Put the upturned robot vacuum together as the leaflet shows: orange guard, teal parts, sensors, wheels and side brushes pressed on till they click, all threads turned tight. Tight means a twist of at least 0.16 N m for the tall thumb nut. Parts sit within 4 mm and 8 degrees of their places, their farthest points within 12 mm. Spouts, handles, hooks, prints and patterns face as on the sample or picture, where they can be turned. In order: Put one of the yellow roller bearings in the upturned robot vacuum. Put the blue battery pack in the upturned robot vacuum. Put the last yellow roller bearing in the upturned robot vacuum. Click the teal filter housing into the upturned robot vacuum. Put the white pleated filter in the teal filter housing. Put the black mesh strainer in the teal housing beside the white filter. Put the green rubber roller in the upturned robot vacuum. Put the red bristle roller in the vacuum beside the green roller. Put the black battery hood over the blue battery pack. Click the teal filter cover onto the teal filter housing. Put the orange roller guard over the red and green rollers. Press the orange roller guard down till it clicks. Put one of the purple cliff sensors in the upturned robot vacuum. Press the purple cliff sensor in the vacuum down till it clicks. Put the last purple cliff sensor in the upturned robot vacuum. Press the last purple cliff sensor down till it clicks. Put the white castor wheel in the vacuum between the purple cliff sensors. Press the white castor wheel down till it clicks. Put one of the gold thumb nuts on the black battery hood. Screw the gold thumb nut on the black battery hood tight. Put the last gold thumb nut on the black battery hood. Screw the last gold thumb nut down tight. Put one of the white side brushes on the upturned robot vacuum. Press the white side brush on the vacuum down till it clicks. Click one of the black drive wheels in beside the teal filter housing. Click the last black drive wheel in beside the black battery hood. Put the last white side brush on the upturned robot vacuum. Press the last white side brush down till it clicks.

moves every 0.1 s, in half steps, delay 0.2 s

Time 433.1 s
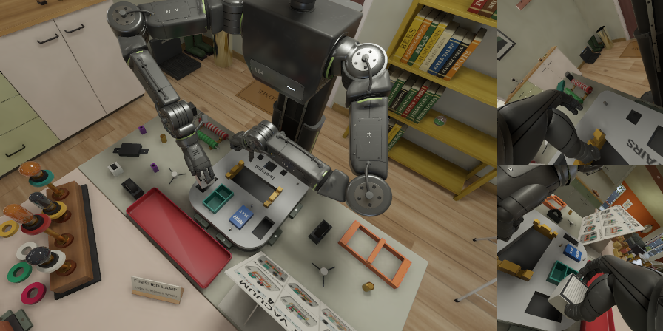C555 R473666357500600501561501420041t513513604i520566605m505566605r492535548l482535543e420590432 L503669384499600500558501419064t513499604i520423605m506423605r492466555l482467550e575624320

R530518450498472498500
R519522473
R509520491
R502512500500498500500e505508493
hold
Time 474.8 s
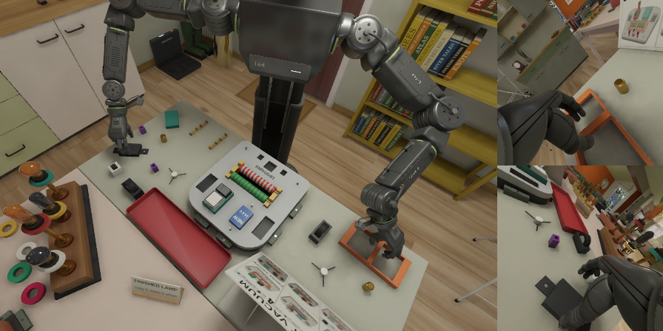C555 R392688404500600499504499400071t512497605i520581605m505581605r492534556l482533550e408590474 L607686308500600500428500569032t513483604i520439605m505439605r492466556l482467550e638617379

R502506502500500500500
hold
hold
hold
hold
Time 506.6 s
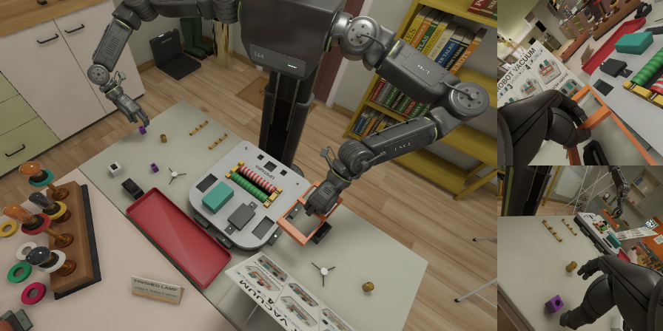C555 R398680429501600500587499451066t513500604i520578606m506578605r492534555l482533550e413597488 L553666332500600500575500567009t513472604i519450605m505450605r491465547l482465543e639602374

R500508502500500502500 L424492552500574500500
L426492554502574502500e451526462
L427492556502574502500e444524459
L427490558500574502500
L429490560500574500500
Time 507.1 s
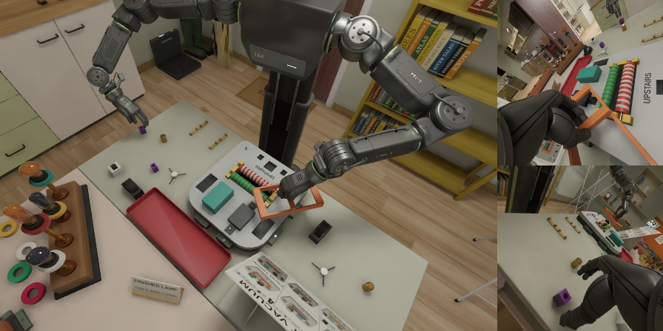C555 R396683430500600500588500452066t513500604i520578606m506578605r492534555l482533550e412599487 L536665343500600500598500518009t513472604i519450605m505450605r491465547l482465543e631608368

L429492562500572500500
L431496561500572500500
L435508559500568500500
L445524554500560502500
L457538544500548500500
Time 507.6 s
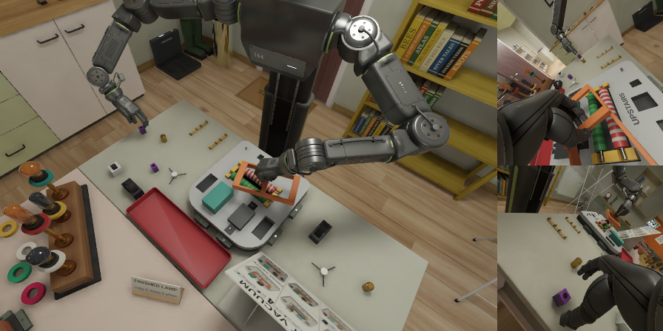C555 R396683430500600500588500452066t513500604i520578606m506578605r492534555l482533550e412599487 L520664356500600500593500464009t513472604i519450605m505450605r491465547l482465543e616614359

L470544534500536500500
L483540522500522500500
L493530511
L501518504500504502500
L502508502
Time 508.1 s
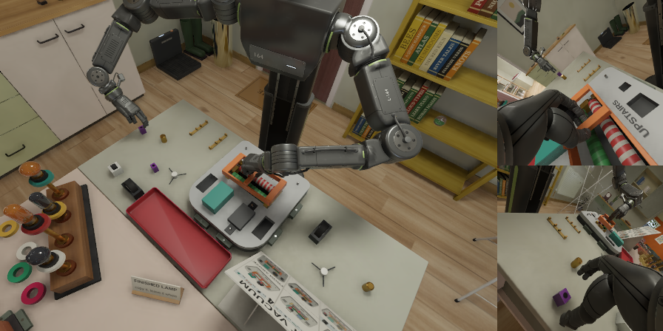C555 R396683430500600500588500452066t513500604i520578606m506578605r492534555l482533550e412599487 L512672364500600500578500437009t513472604i519450605m505450605r491465547l482465543e602621356

hold
hold
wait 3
R506498499 L506500499
hold
R506498499
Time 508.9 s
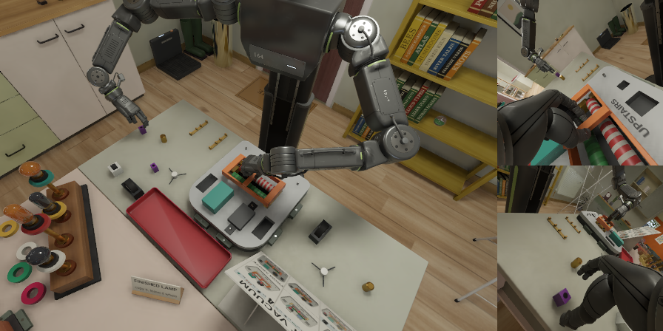C555 R396683430500600500588500452066t513500604i520578606m506578605r492534555l482533550e412599487 L512674364500600500577500437009t513472604i519450605m505450605r491465547l482465543e601622357

hold
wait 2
Rt500505500i500497500m500496500
R502502502t500511500i500491500m500490500 L503500508498502498500
R502504502t500513500i500489500m500488500 L504500512494502499500
R502506500t500511500i500490500m500489500 L504502512
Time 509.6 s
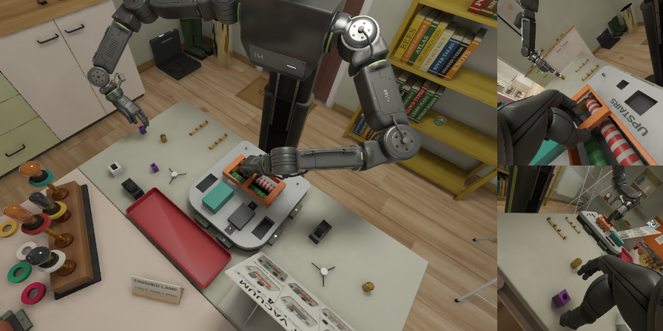C555 R397683430500600500588500452064t513501604i520578606m506578606r492534555l482533550e412599487 L512674364500600500578500437009t513472604i519450605m505450605r491465547l482465543e602622357

R504506499t500504500i500496500m500495500 L505504505494500501500
R504506499t500503500i500496500m500497500 L508504499
R504506501t500502499m500498499 L510502497
R502506502t500501500m500499500 L510500497502500502500
R502506502t500503500i500497500m500497500 L508500497503500504500
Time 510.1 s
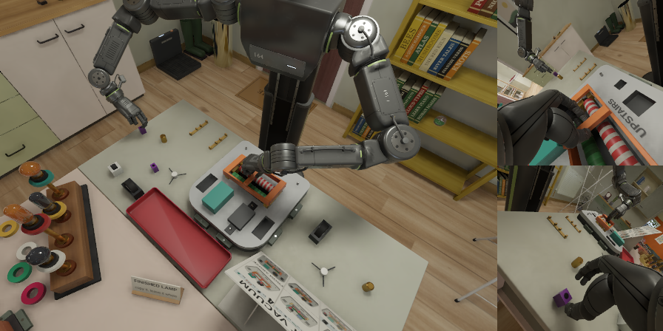C555 R397684430500600500587500452039t513514604i520566606m505565606r492534555l482533550e412599486 L513675365500600496577498436009t513472604i519450605m505450605r491465547l482465543e602622357

R502506502t500500501i500499499m500500501 L506502497503500506500
R502506502m500501500 L504504497503500506500
Rt500499500i500501500m500501500 L500502498
R502502500 L497500496
L496500497
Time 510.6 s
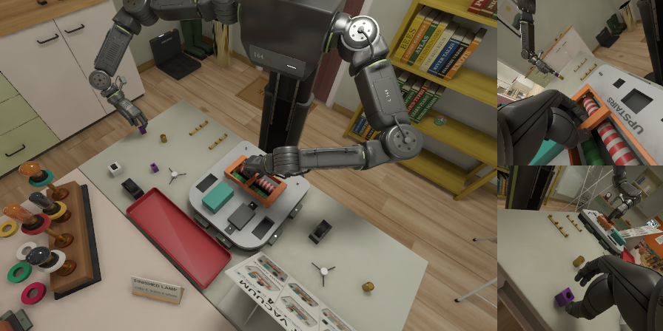C555 R397686430500600500588500452035t513516605i520563605m505563606r492534555l482533550e412600486 L513675364498600498577501436009t513472604i519450605m505450605r491465547l482465543e604622358

L497500496502500500500
L497504496504500497500
L500508498507500495500
L500510500507500495500
L502512500507500495500
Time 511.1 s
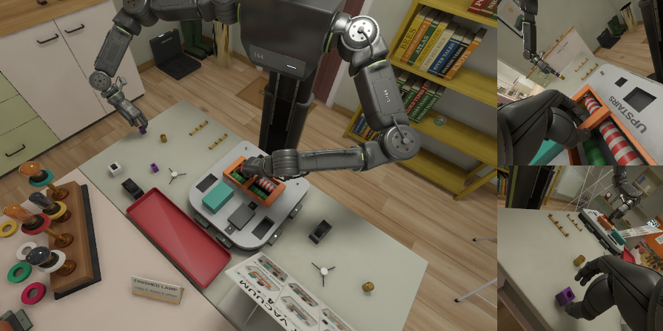C555 R397687430500600500588500452036t513515604i520564606m505564606r492534555l482533550e412600485 L512676363498600500577502436009t513472604i519450605m505450605r491465547l482465543e602623358

L502512502505500495500
L504510501
L502506502
Lt501485495m499507498r500499499
hold
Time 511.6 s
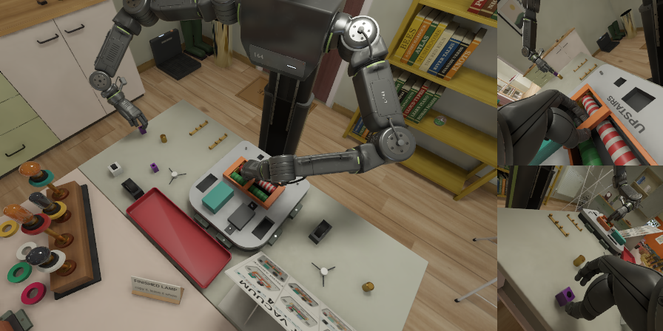C555 R397687430500600500588500452036t513515604i520564606m505564606r492534555l482533550e412600485 L512678364501600505577502436009t513472604i519450605m505450605r491465547l482465543e600624357

hold
Lt500489497i500506498m500505498
L502498500t500497499i500502499m500501499
Lt500501500i500499500m500499500
Lt500501500i499498500m500498500
L502494502496500501500t500502500i499498500m500498500
L503490504490500503500t500502500i500498500m500498500
L503478504t500503500i500498500m500498500
L506472501t500501500i500497500m500497500r500501503l500500502e507482493
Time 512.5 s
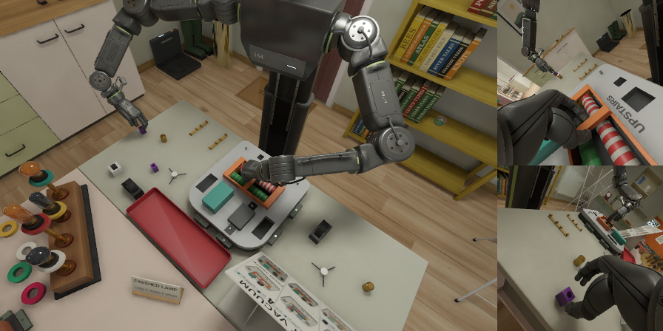C555 R397687430500600500588500452036t513515604i520564606m505564606r492534555l482533550e412600485 L512678363502600504577501436014t513474604i519448606m505448605r491464547l482465542e600624357

L517476490i500498500l500501503
L526490482r500501506l501502505
L524504485r500501504l500501503
L515514492i501500500r500500503
L506522497m501500500r500500502l500500501
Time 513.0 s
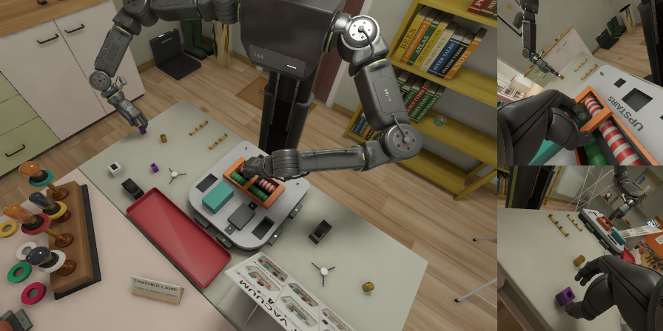C555 R397687430500600500588500452036t513515604i520564606m505564606r492534555l482533550e412600485 L514674362500600500577500436019t513476604i519445606m505445605r491465550l482466545e603621357

L502526500
L502526502r500500502l501500501
L504532501l500500501
L506532499i500497501m500498501l500500501
L507526495i500496502m500496502r500501501l500500501
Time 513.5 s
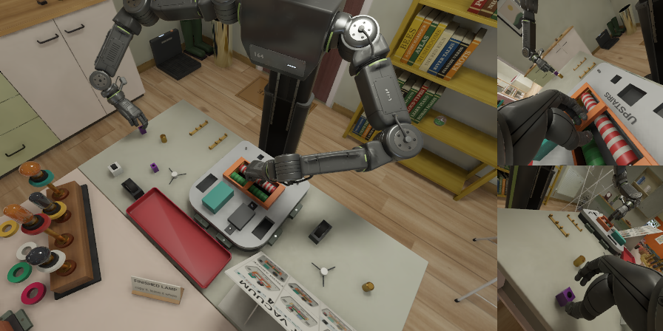C555 R397687430500600500587500452036t513515604i520564606m505564606r492534555l482533550e412600485 L515677361499600501577501436017t513476604i520447604m505447604r491466554l482467548e603622358

L507510495i500494502
L507492495i500493503m500494503l501500501
L506480497
L504472499i500495502m500496502
R503496504 L503474504i501500500m500499500
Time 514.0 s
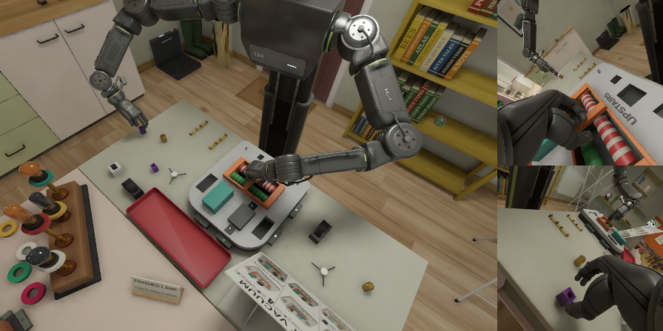C555 R397687430500600500588500452036t513515604i520564606m505564606r492534555l482533550e412601485 L515677361499600501577501436018t513476604i520446605m505446605r492466556l482467549e604622358

Li500502499m500502499
Li500503499
hold
hold
hold
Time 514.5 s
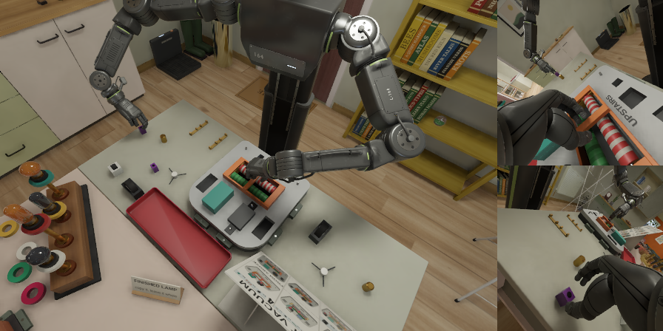C555 R397687430500600500588500452036t513515604i520564606m505564606r492534555l482533550e412600485 L516673361500600500577500436020t513476604i520444606m505444606r492467556l482467550e604620357

R502488502500502500500 L504490499500498500500t500503500i500497500m500498500
R502480502500506500500 L509482495500494500500t500509500i500492500m500492500
R502476502500514500500 L524476481500482500500t500511500i500490500m500490500
R504478501500524500500 L543476462500468500500t500508500
R504482501500530500500 L567486441498452500500
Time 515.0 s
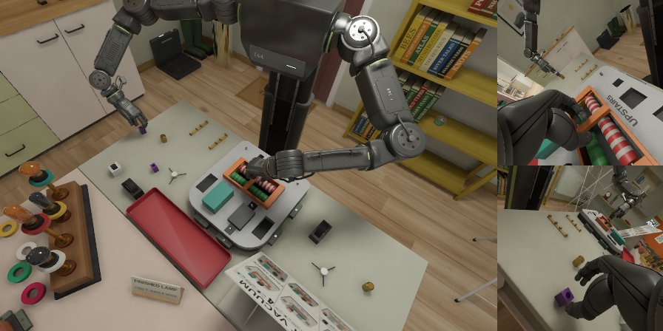C555 R397685430500600500587500451036t513515604i520564606m505564606r492534555l482533550e412600486 L516672361500600500578500437024t513479604i520442606m505442606r492467556l482467550e605620357

R504486501500532500500 L585500424500438500500
R502494502500532500500 L595510413500430500500e587462535
R502502502500532500500 L599516408500426500500e582460538
R502512502500532500500 L599518406498426500500e571460537
R502520502500530500500 L599518408498424500500
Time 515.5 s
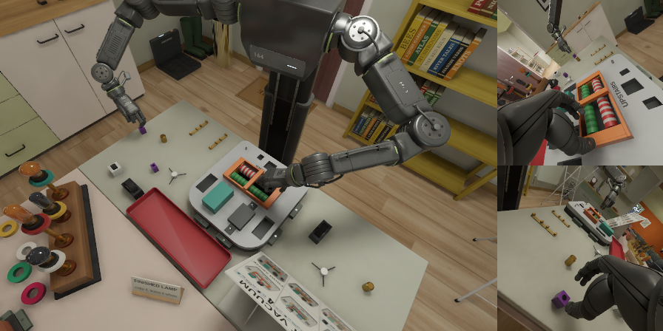C555 R397682430500600500575500434036t513515604i520564606m505564606r492534555l482533550e413597492 L529670348500600501595500469040t512487604i520434606m505434606r492467556l482467550e620614362

R502522502 L601518408500424500500
R502518502 L601518408500424500500
R500510500 L601518406500424500500
L599518406498424500500
L599518408498424500500
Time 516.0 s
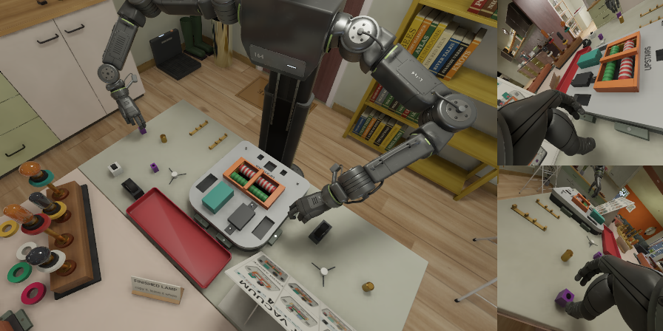C555 R397686430501600500562500422036t513515604i520564606m505564606r492534555l482533550e414597494 L551674328500600501597500525040t512487604i520434606m505434606r492467556l482467550e633606369

L599518408498424498500
L599520408498424498500
R502500502500502500500 L599520406498424498500
L597520407498426500500
L595522411500426500500
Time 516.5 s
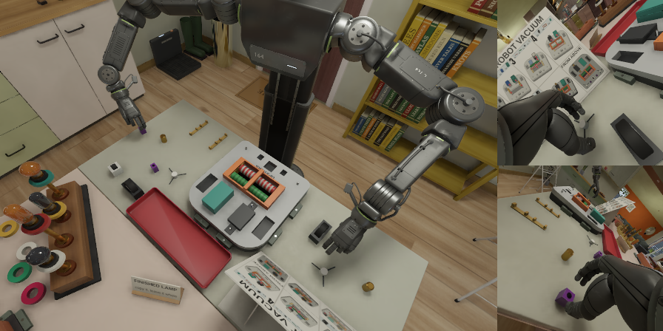C555 R397686430500600500562500422036t513515604i520564606m505564606r492534555l482533550e414597493 L572678307500600501568500573040t512487604i520434606m505434606r492467556l482467550e636604372

L586520418500432500500
L575518430500440498500
L559520446498454498500
L543522460498466498500
L525524479498480498500
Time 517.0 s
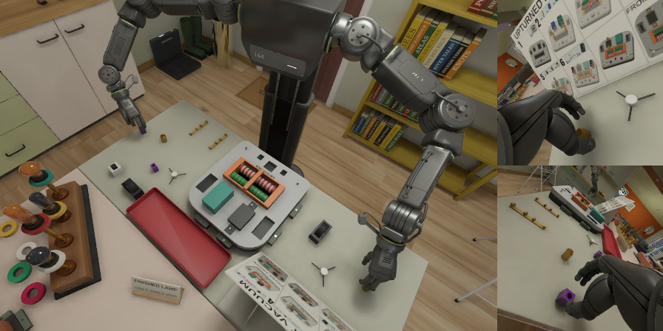C555 R397687430501600500561500421036t513515604i520564606m505564606r492534555l482533550e414597493 L592682289499600501522499597040t512487604i520434606m505434606r492467556l482467550e633608370

L509520491e485510490
L502512498
hold
hold
hold
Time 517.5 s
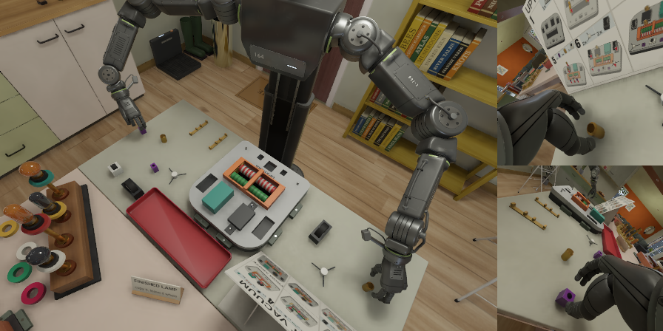C555 R397687430501600500561500421036t513515604i520564606m505564606r492534555l482533550e414597493 L597687283500600500507500600040t512487604i520434606m505434606r492467556l482467550e629612368

L500500502
hold
R500498502 L498500502
L499500504
hold
R500500502
hold
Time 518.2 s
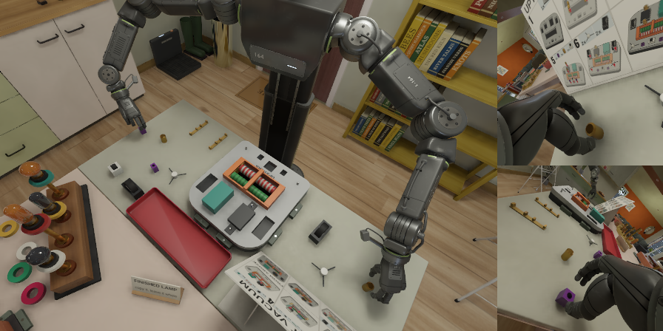C555 R397686430501600500561500421036t513515604i520564606m505564606r492534555l482533550e414597493 L597687283500600500507500600040t512487604i520434606m505434606r492467556l482467550e629612368

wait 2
R500514502498500502500t500505500i500494500m500494500
R500528502
R500534502t500505500i500494500m500494500
R500526502t500504500i500494500m500494500
Rt500504500i500494500m500494500
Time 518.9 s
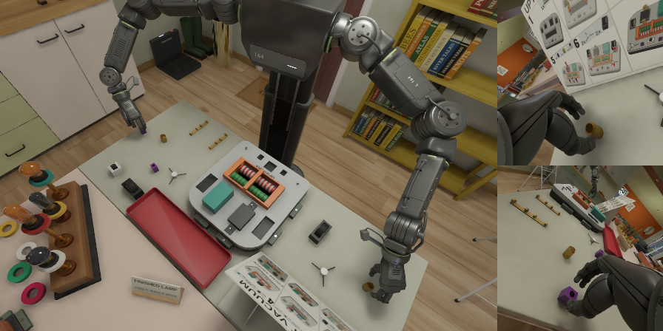C555 R397690430500600500561500421027t513519604i520559606m505559606r492534555l482533550e414598493 L597687283500600500507500600040t512487604i520434606m505434606r492467556l482467550e629612368

R500504502t500504500i500494500m500494500
Rt500504500i500494500m500494500
Rt500504500i500494500m500494500
Rt500501499i499498499m500498499
R500500502t500507498i499497498m500497498r500500499
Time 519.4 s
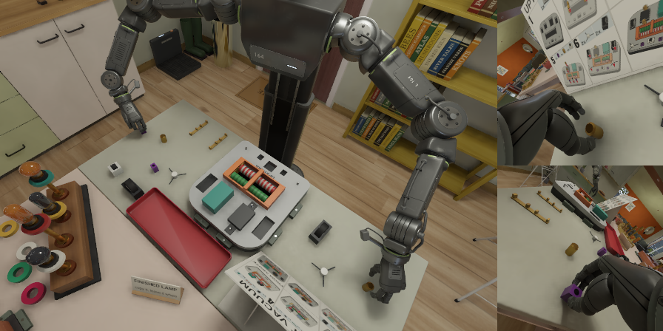C555 R397692430500600500561500421016t513523605i520551606m506551606r492534555l482533550e414600491 L597687283500600500507500600040t512487604i520434606m505434606r492467556l482467550e629612368

Rt501513496i499496498m499496497r500500497l501500498
R502498502t501515496i499494498m499494497
R502490502
R506480499i499493498r500500498l501500498
R521466489500498500500r500500498
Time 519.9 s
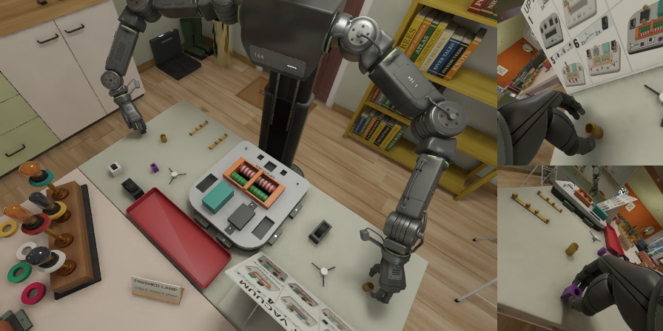C555 R397692430500600500561500421014t513524604i520551605m505550605r492534553l483533548e414600491 L597687283500600500507500600040t512487604i520434606m505434606r492467556l482467550e629612368

R541454476500496500500r500500498l500500498
R566442465
R585436457500496500500r500500498l500500498
R600442451500494500500
R610454447498492498500
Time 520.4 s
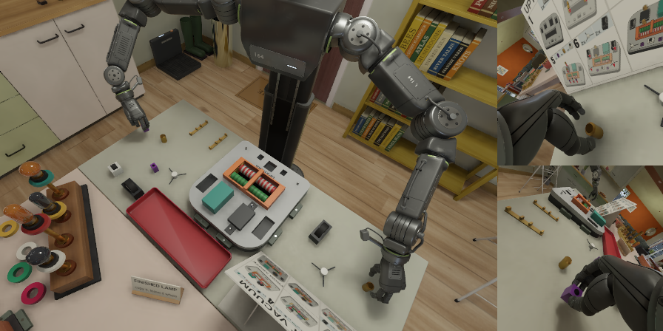C555 R404684426499600500563501422013t513524604i520550605m505550605r492534551l482533546e414596494 L597687283500600500507500600040t512487604i520434606m505434606r492467556l482467550e629612368

R616468446498494498500r500501498l500501499
R620478448500494498500e491502475
R622484450500494498500e489506461
R625484451500492498500e488510451
R625484455e489514445
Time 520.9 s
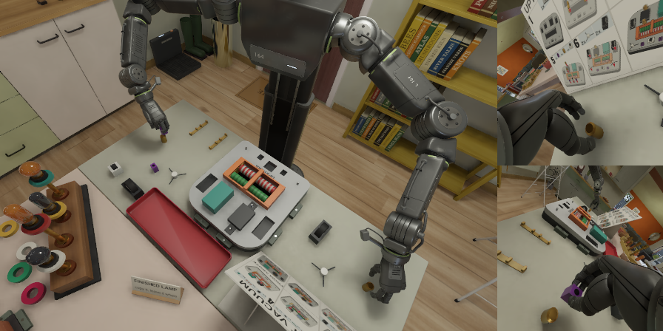C555 R428676414499600500566501425013t513524604i520550605m505550605r492534548l482534544e414595495 L597687283500600500507500600040t512487604i520434606m505434606r492467556l482467550e629612368

R628484459500494498500e488514439
R628484461498494498500r500501499l500501499e489514431
R628484463498492498500
R629484467
R629484469500494500500
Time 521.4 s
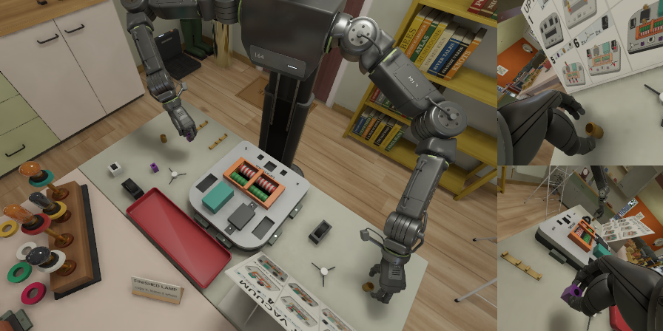C555 R456673404499600500570500429013t513524604i520550605m505550605r492535547l482534543e412597483 L597687283500600500507500600040t512487604i520434606m505434606r492467556l482467550e629612368

R630484473500494500500
R630484473500494500500
R630484477500494498500
R630486479500494498500
R629496483498494498500
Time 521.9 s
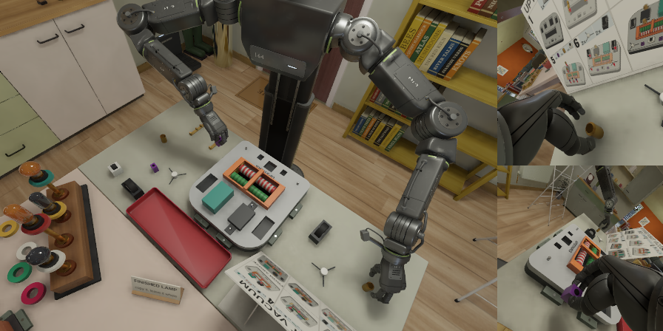C555 R484669397499600500574501432013t513524604i520550605m505550605r492535547l482535543e412604462 L597687283500600500507500600040t512487604i520434606m505434606r492467556l482467550e629612368

R627508487498494498500e559556393
R614524491498494498500e563558411
R594536494
R570540497500496500500 L498498502
R552536499
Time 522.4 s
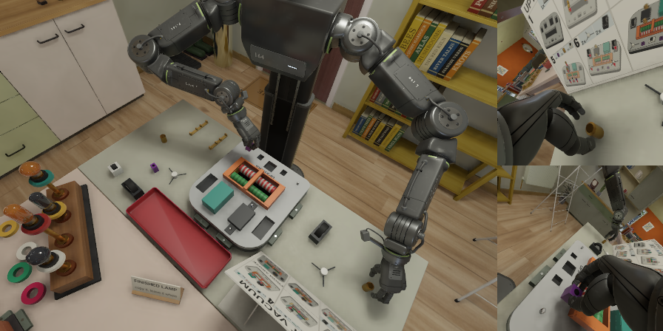C555 R511671393499600500577500436013t513524604i520550605m505550605r492535547l482535543e423616439 L597687283500600500507500600040t512487604i520434606m505434606r492467556l482467550e629612368

R531528502
R512522502
hold
hold
hold
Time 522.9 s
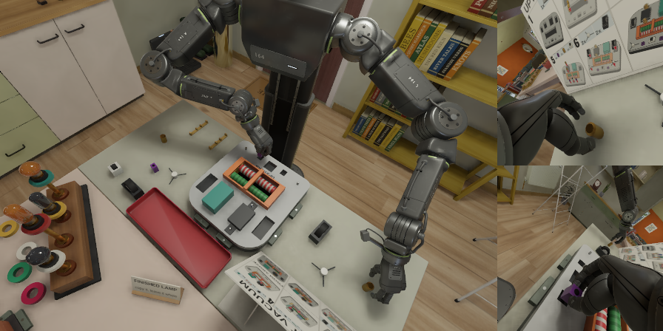C555 R520678393499600500577501437013t513524604i520550605m505550605r492535547l482535543e431625433 L597687283500600500507500600040t512487604i520434606m505434606r492467556l482467550e629612368

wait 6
R499500504498498498500
R498502502497496496500
R500504502497496496500
R500508502498496498500
R501510504
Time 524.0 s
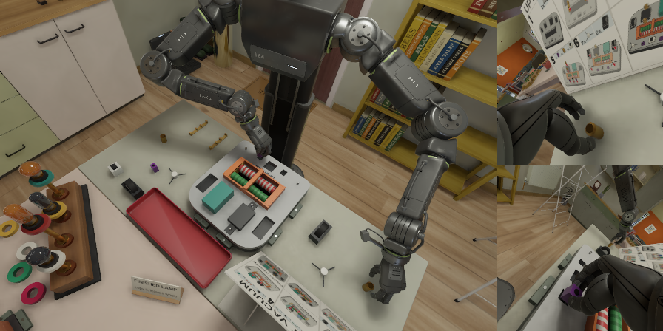C555 R519678393500600499578499438013t513524604i520550605m505550605r492535547l482535543e431625434 L597687283500600500507500600040t512487604i520434606m505434606r492467556l482467550e629612368

R501512504
R498514502
R498514502
R498514502
R501512504
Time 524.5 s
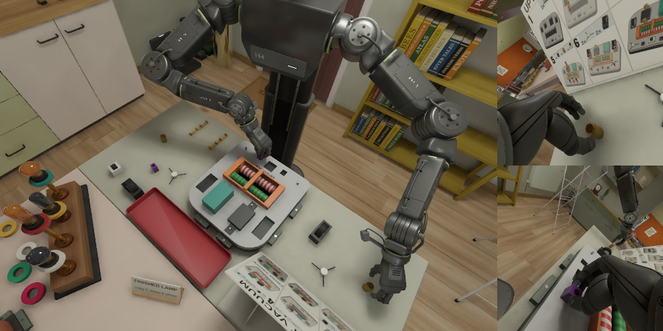C555 R520681393501600498579498439013t513524604i520550605m505550605r492535547l482535543e431626434 L597687283500600500507500600040t512487604i520434606m505434606r492467556l482467550e629612368

R500514502
R498514502
R498512502
hold
hold
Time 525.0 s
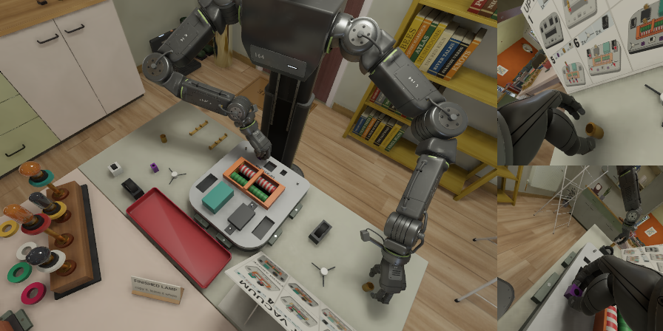C555 R520684393501600498579498439013t513524604i520550605m505550605r492535547l482535543e432627435 L597687283500600500507500600040t512487604i520434606m505434606r492467556l482467550e629612368

hold
Rt500509498i499495499m500496499
Rt500502500i500499500m500499500
R498498502t500499500i500501500m500501500
Rt500499500i500502500m500501500
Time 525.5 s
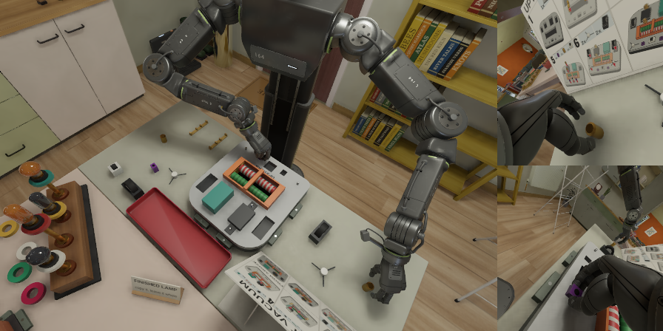C555 R520685393501600498579498439014t513524604i520550606m505551606r492535547l482535543e432628435 L597687283500600500507500600040t512487604i520434606m505434606r492467556l482467550e629612368

R498494502502504502500t500498500i500502500m500502500
R500490502502506502500t500498500i500503500m500503500
R500478502t500497500
R502472502t500499500i500504500m500504500r500499502l500499502
R511476494t500501500r500499505l500498504
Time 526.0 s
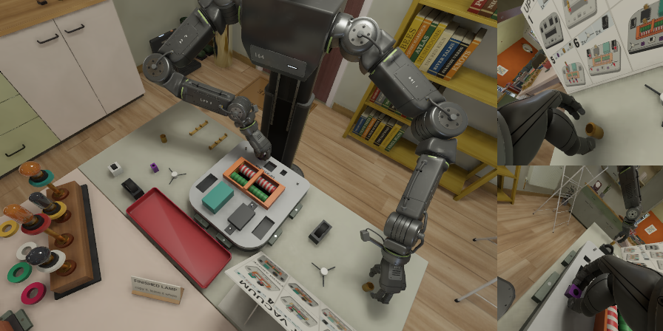C555 R519684393500600499578499437020t512521605i520554606m505554606r492535547l482535543e432628435 L597687283500600500507500600040t512487604i520434606m505434606r492467556l482467550e629612368

R521488487t500501500l500499503
R520504485
R511512492r500500502l500500501
R502520500l500500501
R499524504r500500502
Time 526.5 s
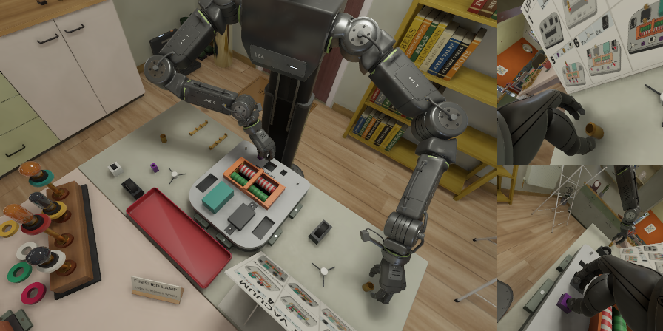C555 R522681391500600500578500437023t512521604i520557606m505557606r492534552l482534546e434627432 L597687283500600500507500600040t512487604i520434606m505434606r492467556l482467550e629612368

R499528504l500500501
R498532502r500500502l501499503
hold
R496528499
R496514499e498502502
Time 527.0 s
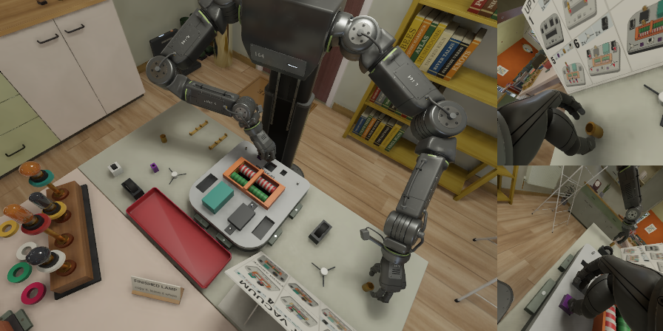C555 R523682391500600500578500437023t511521603i520557606m505557606r492534554l482533549e435628432 L597687284500600500507500600040t512487604i520434606m505434606r492467556l482467550e629612368

R496498501t501501502e496494499
R498484500t501501502e494490499
R498476502
R499476504
Rt500500499
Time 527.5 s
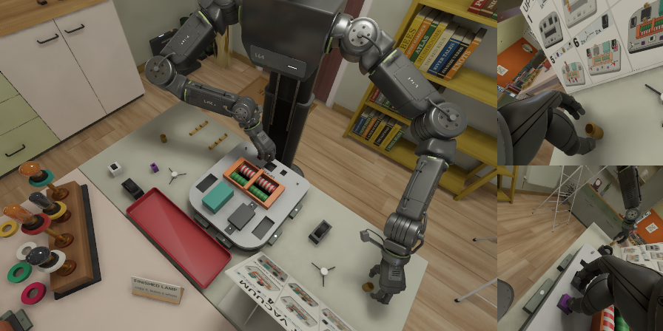C555 R523681390499600500578501437023t513522605i520557606m505557606r492534555l482532550e435627430 L597688283500600500507500600040t512487604i520434606m505434606r492467556l482467550e629612368

hold
R500498502500500500500t499499499
hold
hold
R496490503500502500500t500498500i500502499m500502499
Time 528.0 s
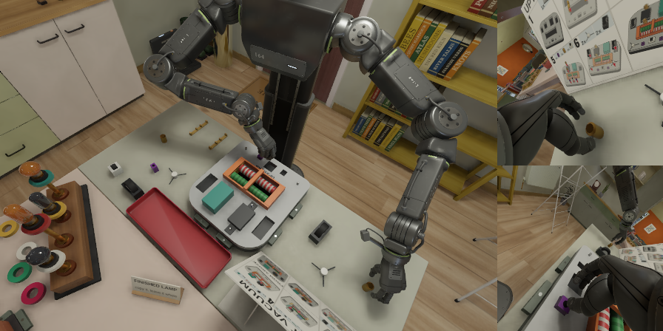C555 R523679390500600500578500437023t513522604i520557606m505557606r492534555l482532550e434626431 L597687283500600500507500600040t512487604i520434606m505434606r492467556l482467550e629612368

R490482503500504500500t500494500i499506499m500507499
R470474500500514500500t500494500
R445472499500526500500i500505500
R415476497500540500500
R395482496500550500500
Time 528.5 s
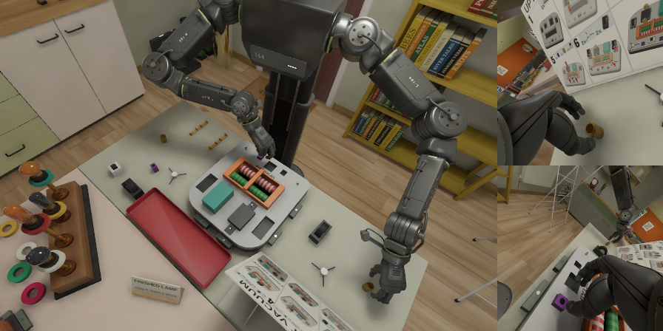C555 R520676390500600500574500433034t512516604i520562605m505563605r492534555l482532550e433625431 L597687283500600500507500600040t512487604i520434606m505434606r492467556l482467550e629612368

R382490495500556500500
R378496494500558500500
R378500494500560502500e462482578
R378502492500560502500e469478569
R378508494500560502500
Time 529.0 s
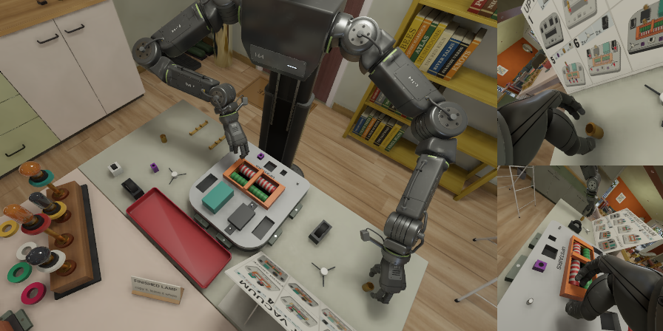C555 R497673389501600500544500410036t512515604i520564605m505564605r492534555l482532550e423622447 L597687283500600500507500600040t512487604i520434606m505434606r492467556l482467550e629612368

R378512494498558500500
R378516494498558500500
R378518494500558502500
R380520494500558502500
R380520494500558502500
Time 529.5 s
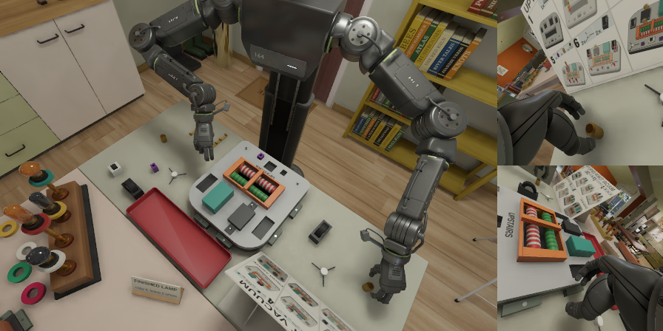C555 R470675386501600500501500400036t512515604i520564605m505564605r492534555l482532550e417618462 L597687283500600500507500600040t512487604i520434606m505434606r492467556l482467550e629612368

R380520494500558500500e495490521
R380518494500558500500e496490515
R378518494498558502500e497492506
R382518493498558502500
R388516494500554502500
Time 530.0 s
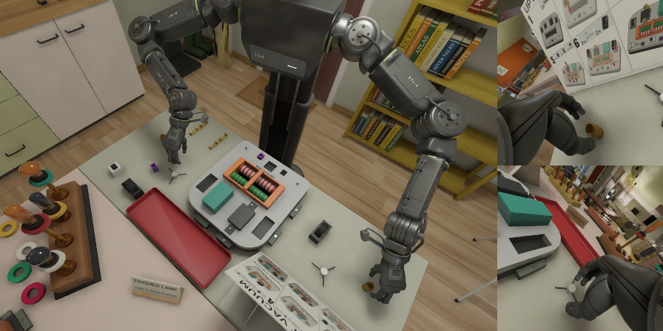C555 R444679385501600500459501409036t512515604i520564605m505564605r492534555l482532550e416616469 L597687283500600500507500600040t512487604i520434606m505434606r492467556l482467550e629612368

R400516495500548500500
R421518496500538500500
R441522498500530502500
R467522498
R486520500
